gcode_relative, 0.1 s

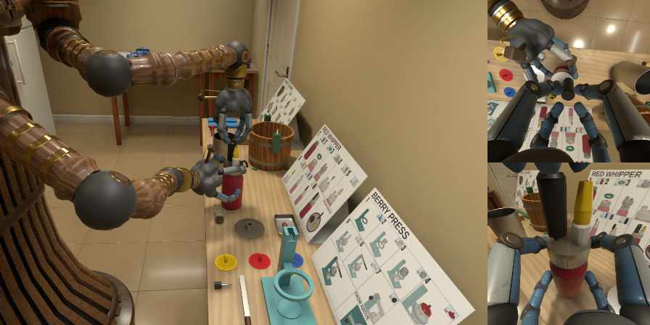R 670 176 128, 62 71 -32, 38 -64 -67, 96, tips 0 -59 178, 58 1 178, 4 57 178, -56 -6 178. L 667 201 279, 0 0 -100, -86 52 0, 37, tips 0 28 178, 28 0 179, 0 -28 178, -28 0 178. Base. Camera 725 -922 783, -1 88 -47, 100 4 6

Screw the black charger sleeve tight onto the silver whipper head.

T1 G91 G1 X0.0 Y0.0 Z0.0 A0.0 B0.0 C0.0 S80.9
T1 M100 (thumb) 0.0 0.0 -1.0
T2 G91 G1 X0.0 Y0.0 Z0.0 A0.0 B0.0 C0.0 S37.3
